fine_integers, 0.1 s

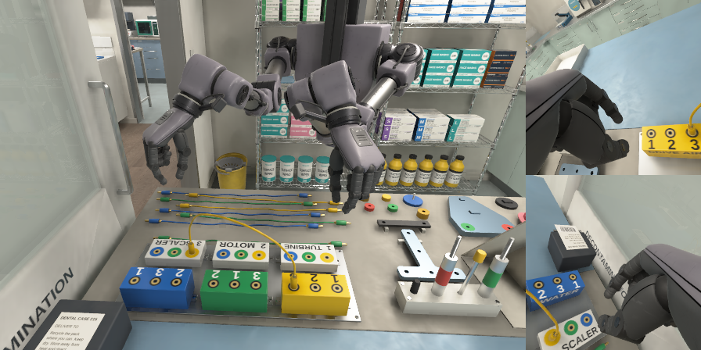R 768 -114 225, 9 7 -99, 90 -42 5, 11, tips 15 28 124, 22 64 126, 5 43 74, -11 40 66, -27 37 59. L 678 233 225, 12 -2 -99, -58 -81 -5, 11, tips 15 -28 124, 22 -65 126, 5 -44 74, -11 -40 66, -27 -37 60. Base. Camera 1159 332 537, -76 -43 -48, -49 87 1
76818,-11406,22550,-26331,-16809,-1778,1105,1483,2790,12422,2201,6449,12576,500,4341,7406,-1128,3982,6599,-2700,3740,5941,67781,23279,22470,-29717,9539,-1900,1125,1522,-2797,12438,2202,-6463,12589,500,-4382,7388,-1128,-3978,6597,-2698,-3730,5951,0,0,0

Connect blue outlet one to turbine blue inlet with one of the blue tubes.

76831,-11406,22544,-26341,-16766,-1795,1140,1509,2760,12430,2190,6509,12550,500,4311,7408,-1152,4010,6543,-2721,3760,5946,67790,23277,22463,-29716,9543,-1908,1163,1481,-2719,12459,2176,-6461,12589,500,-4383,7399,-1154,-3977,6579,-2745,-3754,5903,-391,-758,27
